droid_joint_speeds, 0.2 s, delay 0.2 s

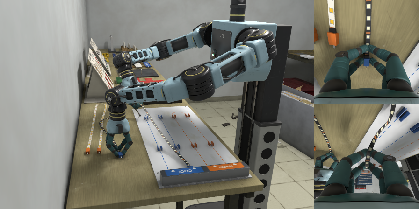R joints 63 35 -70 85 -84 83 14, 467 -75 110, -25 43 -87, -87 -50 0, 0, tips 19 -1 131, 19 7 133, -19 4 132, -19 -5 132. L joints 68 21 -84 58 73 -76 46, 571 154 12, 1 0 -100, -99 -15 -1, 0, tips 19 8 128, 19 -4 128, -19 -13 130, -19 13 131. Torso joints 777. Base. Camera 620 1126 542, -19 -92 -33, -98 20 1

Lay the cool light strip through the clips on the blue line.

[0.01, 0.01, 0.01, 0.01, 0.02, 0.04, -0.04, 1.00, 0.000, 0.000, 0.000, 0.000, 0.000, 0.000, 0.000, 0.000, 0.000, 0.000, 0.000, 0.000, 0.13, 0.19, 0.07, 0.35, 0.04, -0.22, 0.12, 1.00, 0.000, -0.017, -0.010, 0.000, 0.021, -0.020, 0.000, 0.020, -0.025, 0.000, -0.021, -0.025, 0.000, 0.000, 0.000, 0.00]
